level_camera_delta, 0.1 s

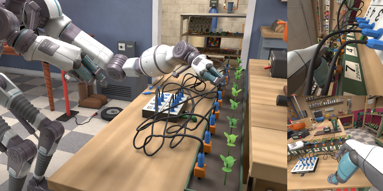R -151 211 662, 39 76 52, 81 -1 -59, 50, tips 21 9 154, 21 106 155, 9 55 93. L 293 313 853, 69 58 -43, 19 44 88, 0, tips 14 -48 129, 28 -70 134, 8 -56 79. Base. Camera 409, 0 37 93, 100 0 0

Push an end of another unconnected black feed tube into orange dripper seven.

R503502499500500500499t501500500m500500499 L502515501501500500500t514478488i506525483m500501500 B500500500
